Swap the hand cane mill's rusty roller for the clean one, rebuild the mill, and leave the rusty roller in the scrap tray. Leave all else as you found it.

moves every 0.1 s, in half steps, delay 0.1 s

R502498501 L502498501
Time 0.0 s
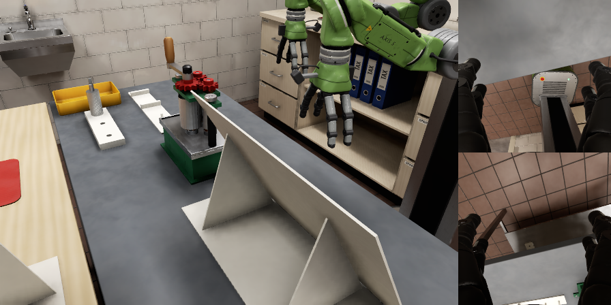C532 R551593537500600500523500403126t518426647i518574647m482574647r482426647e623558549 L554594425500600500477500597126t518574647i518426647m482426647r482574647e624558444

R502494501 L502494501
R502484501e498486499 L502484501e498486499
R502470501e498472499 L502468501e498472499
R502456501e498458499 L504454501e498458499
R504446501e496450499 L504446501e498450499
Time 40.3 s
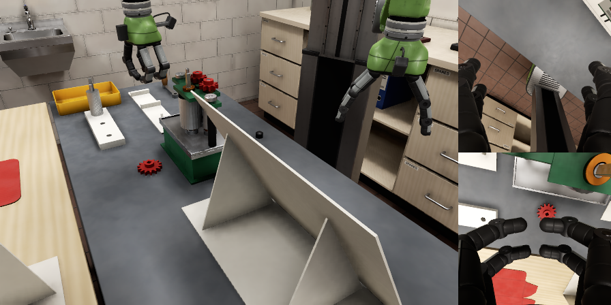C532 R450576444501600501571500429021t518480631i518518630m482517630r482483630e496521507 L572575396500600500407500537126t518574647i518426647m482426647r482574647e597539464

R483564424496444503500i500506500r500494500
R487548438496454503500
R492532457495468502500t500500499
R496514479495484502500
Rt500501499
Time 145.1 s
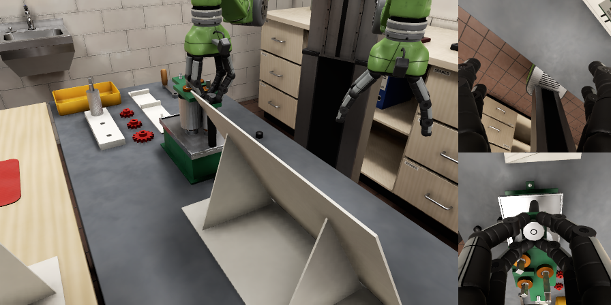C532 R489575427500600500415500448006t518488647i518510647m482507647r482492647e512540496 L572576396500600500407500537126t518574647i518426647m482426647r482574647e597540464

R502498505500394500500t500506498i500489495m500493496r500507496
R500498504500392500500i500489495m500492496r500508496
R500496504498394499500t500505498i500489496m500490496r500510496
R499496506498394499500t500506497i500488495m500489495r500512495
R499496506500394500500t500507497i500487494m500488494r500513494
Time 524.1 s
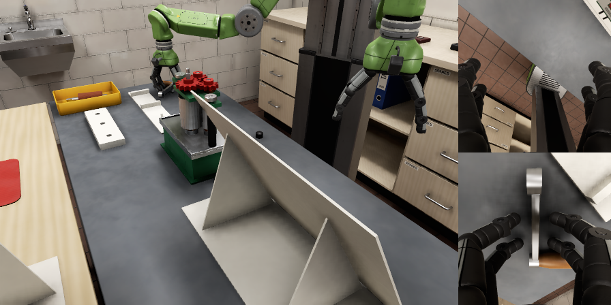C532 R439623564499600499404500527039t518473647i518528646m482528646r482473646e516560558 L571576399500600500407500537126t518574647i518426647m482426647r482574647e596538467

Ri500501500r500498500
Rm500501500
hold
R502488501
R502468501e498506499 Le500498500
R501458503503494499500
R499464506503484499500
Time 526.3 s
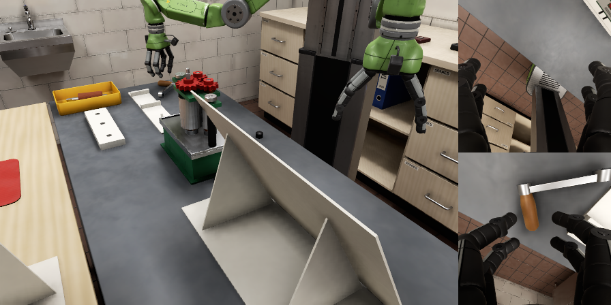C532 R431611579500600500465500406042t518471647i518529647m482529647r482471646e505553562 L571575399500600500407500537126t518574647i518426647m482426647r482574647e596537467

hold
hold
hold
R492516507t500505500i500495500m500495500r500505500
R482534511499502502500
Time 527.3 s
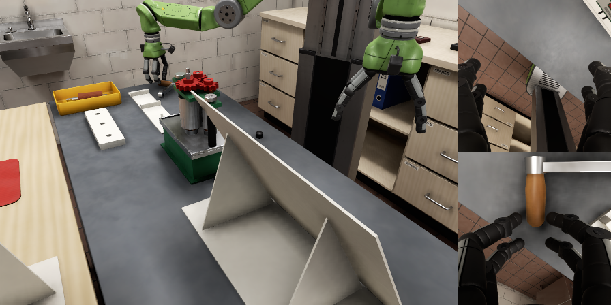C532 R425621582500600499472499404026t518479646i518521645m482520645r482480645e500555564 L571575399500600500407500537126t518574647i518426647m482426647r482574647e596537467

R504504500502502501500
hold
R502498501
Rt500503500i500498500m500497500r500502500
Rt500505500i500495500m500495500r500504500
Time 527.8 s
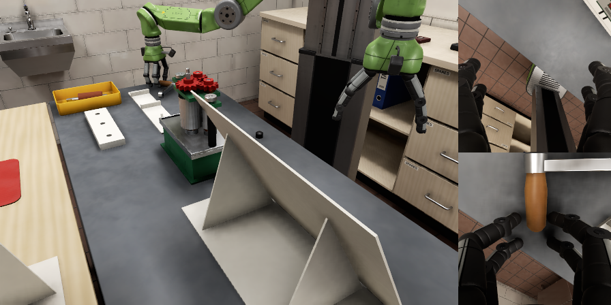C532 R425624583500600500471500404031t518477647i518524646m482524647r482476646e500555564 L571575399500600500407500537126t518574647i518426647m482426647r482574647e596537467

Rt500505500m500495500
Rt500505500i500495500m500495500r500504500
Rt500505500i500501500m500495500r500504500
Rt500505500i500501500m500495500r500504500
Rt500500499m500495500r500504500
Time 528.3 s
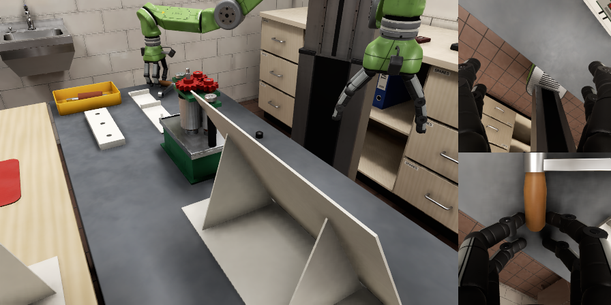C532 R425624583500600500471500404021t518483647i518521647m482517647r482482646e500555564 L571575399500600500407500537126t518574647i518426647m482426647r482574647e596537467

Rt500499500m500495500r500504500
Rm500495500r500504500
Rm500495500r500504500
Rm500495500r500504500
Rm500494500r500505500
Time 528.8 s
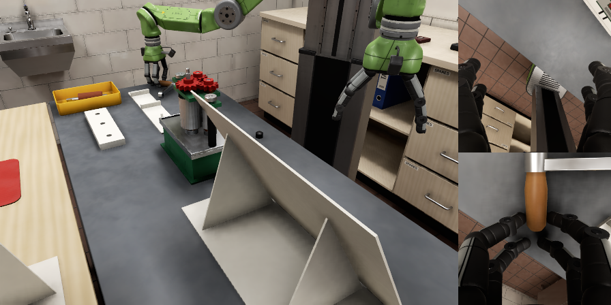C532 R425624583500600500471500404023t518483647i518522647m482510647r482487646e500555564 L571576399500600500407500537126t518574647i518426647m482426647r482574647e596537467

Rm500495500r500505500
Rr500505500
Rr500505500
Rt500504499i500495499m500495498r500504499
Rt500510496i500486495m500486493r500512494
Rt500515494i500478492m500478488r500519489
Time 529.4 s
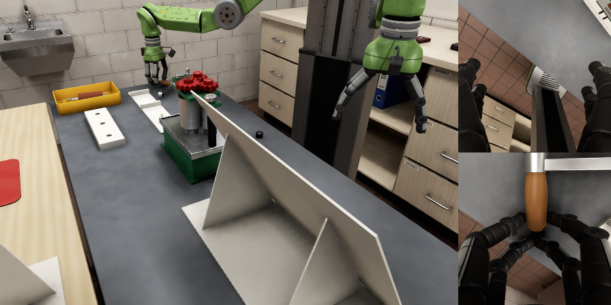C532 R425624583500600500471500404021t518484647i518521647m482505647r482492647e500555564 L571575399500600500407500537126t518574647i518426647m482426647r482574647e596537467

Rt500516493i500477490m500477486r500521487
Rm500477487r500521488
Ri500478491
hold
R503494499
R503490499
R505486499
R507482500
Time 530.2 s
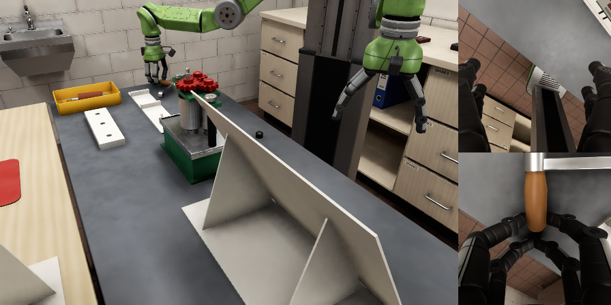C532 R425623582500600500471500404017t518486646i518519646m482504646r482494646e500555564 L571575399500600500407500537126t518574647i518426647m482426647r482574647e596537467

R510478499
R511474497
R516474496
R518472497
R524474495
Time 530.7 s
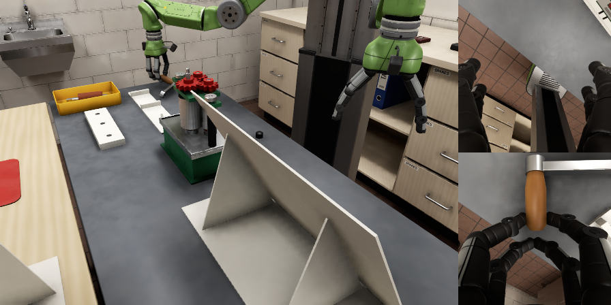C532 R428618582499600500471500404017t518486646i518519646m482504646r482494646e503555563 L571575399500600500407500537126t518574647i518426647m482426647r482574647e596537467

R525474493
R527478493
R529482494
R530486492
R529488494
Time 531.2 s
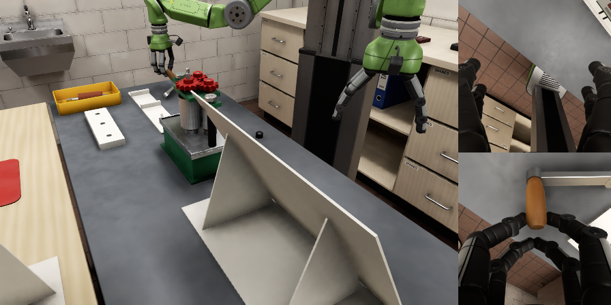C532 R434612580499600500471500404016t518486646i518518646m482504646r482494646e509555561 L571575399500600500407500537126t518574647i518426647m482426647r482574647e596537467

R527494493
R525494493
R522498494
R516498496
R513500498
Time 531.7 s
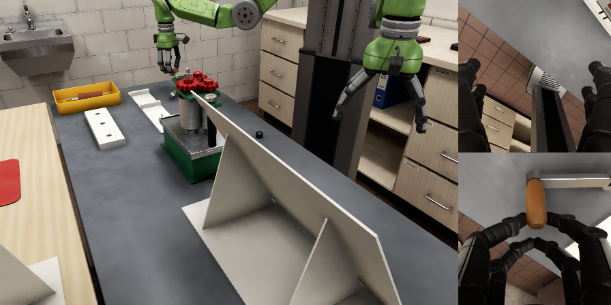C532 R441611578500600500471500404016t518487646i518518646m482504646r482494646e516555560 L571576399500600500407500537126t518574647i518426647m482426647r482574647e596537467

R510498499
R507498500498498499500
hold
hold
R502500501t500511496i500483494m500482491r500516492
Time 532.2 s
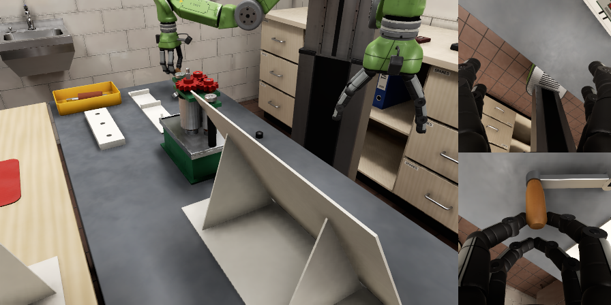C532 R442610577500600500472500404016t518487646i518518646m482504646r482494646e517555559 L571576399500600500407500537126t518574647i518426647m482426647r482574647e596537467

Rt500504499i500494499m500494498r500506498
Rt500499500i500501500m500501500r500499500
Rt500499500i500501500r500499500
Rt500497500i500503500m500502500r500498500
Rt500491501i500509501m500513500r500488500
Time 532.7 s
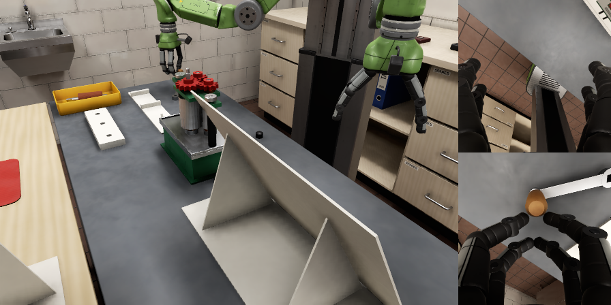C532 R442611577500600500472500404017t518486646i518519646m482506647r482491646e517555559 L571576399500600500407500537126t518574647i518426647m482426647r482574647e596537467

Rt500488500i500512500m500519500r500484500
Rt500492500i500509500
Ri500503500
Ri500498500
Ri500496500
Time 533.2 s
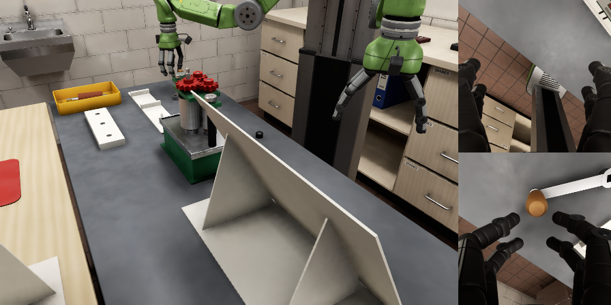C532 R442611577500600500472500404038t518475646i518529646m482524647r482476646e517555559 L571576399500600500407500537126t518574647i518426647m482426647r482574647e596537467

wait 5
R502496501
R502480501
R502464501
R502458501
R502462501
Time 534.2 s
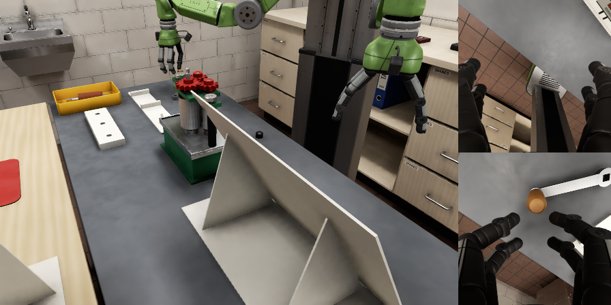C532 R442607577500600500472500404035t518475646i518526646m482525647r482475646e517554559 L571576399500600500407500537126t518574647i518426647m482426647r482574647e596537467

R502478501
R502492501
R502498501500500500500
hold
Rr500499500
Rt500493502i500506502m500507501r500493502
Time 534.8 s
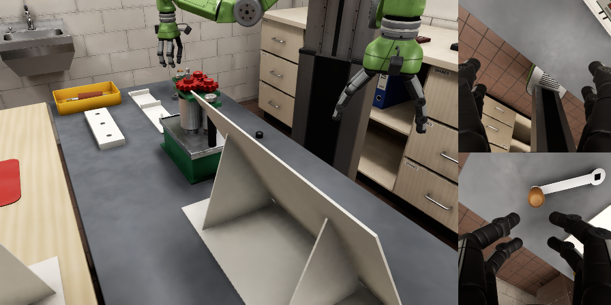C532 R442602577500600500472500404035t518475646i518526646m482525647r482475646e516552559 L571576399500600500407500537126t518574647i518426647m482426647r482574647e596537467

Rt500477505i500522504m500523504r500477504
Rt500465503i500538502m500539502r500461502
Rt500461498i500541498m500541498r500459498
Ri500530496m500529496r500471496
Rt500484496
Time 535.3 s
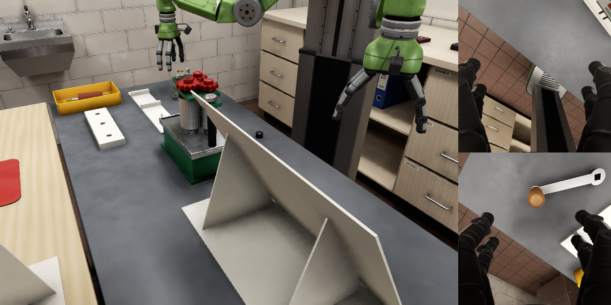C532 R442602577500600500472500404112t518436649i518564649m482564649r482435649e516552560 L571576399500600500407500537126t518574647i518426647m482426647r482574647e596537467

hold
hold
hold
R504502493500518500500t500506501i500497500m500498500r500502500
R506504485500538500500t500514501i500492500m500492500r500508500
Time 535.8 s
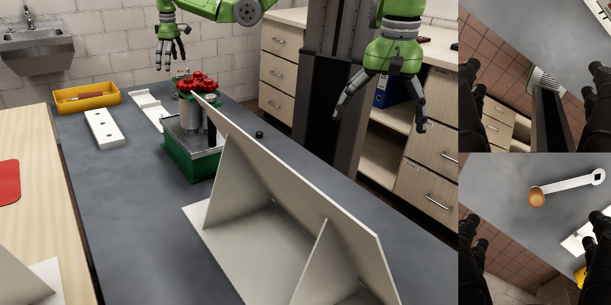C532 R443602577500600500471500404126t518425646i518574647m482573647r482427647e516552560 L571576399500600500407500537126t518574647i518426647m482426647r482574647e596537467

R511504476500556500500t500513500i500488500m500489500r500511500
R514504471500566500500t500509499i500489499m500490499r500511499
R515506470500570500500t500505499i500489499m500490499r500510499
R514508467500572500500t500505500i500489500m500490500r500511500e517506494
R514508467500574500500t500505500i500487500m500488500r500512500
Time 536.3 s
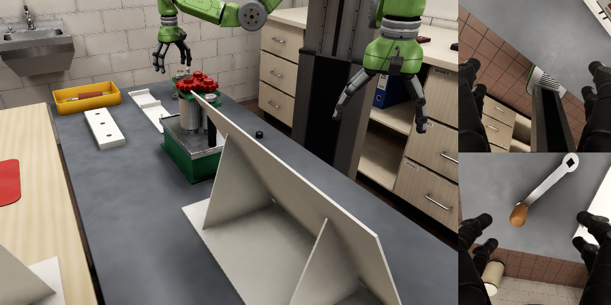C532 R446604569500600500420500440098t518442647i518556646m482557647r482444646e521556558 L571576399500600500407500537126t518574647i518426647m482426647r482574647e596537467

R513506469500572500500t500506500i500487499m500488500r500512500
R515508470500572500500t500507500i500488495m500489497r500512496
R514506471499570502500t500507500i500487489m500488492r500512491
R511504476497558501500t500508500i500487485m500487486r500513485
R508504482498542499500t500508497i500489489m500488487r500511488
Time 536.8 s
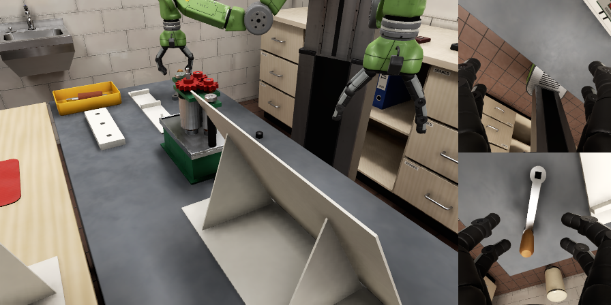C532 R449605562500600501400500493070t518451647i518537639m482540642r482462641e524558557 L571576399500600500407500537126t518574647i518426647m482426647r482574647e596537467

R505502491500522500500t500509492i500497494m500490491r500509492
R503500499500508500500t500509489i500497498m500497496r500503497
Rt500512487i500497500m500498499r500503499
Rt500511491m500498500
Rt500506499i500498499m500496499r500503499
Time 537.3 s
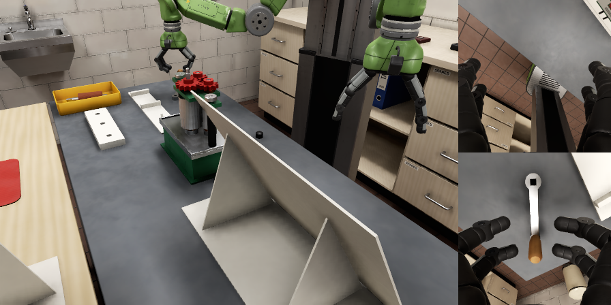C532 R449606560500600501400500508045t518468634i518529631m482529631r482472631e525559557 L571576399500600500407500537126t518574647i518426647m482426647r482574647e596537467

Rt500500504i500492497m500491497r500509497
Rt500496501i500499500m500499500r500501500
Rt500501497i500501501m500502501
Rt500505496i500500502m500501502r500499502
Rt500510498i500496501m500496501r500504501
